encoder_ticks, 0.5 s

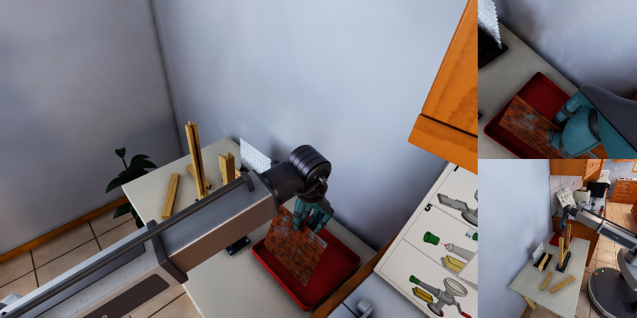R joints 24 104 191 2 -91 -10, 669 -252 179, -39 10 -92, 89 -22 -40, 2, tips 15 39 122, 21 55 121, 4 57 123, -12 57 119, -27 56 107. Torso joints 444. Base. Camera 229 -440 798, 57 50 -64, 64 -77 -4
2318,3232,191,2074,1013,1940,2,15,39,122,21,55,121,4,57,123,-12,57,119,-27,56,107,444,0,0,2048

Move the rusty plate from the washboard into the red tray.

2305,3187,239,2043,930,1953,0,15,47,119,21,50,120,4,55,122,-12,57,119,-28,57,108,444,0,0,2048
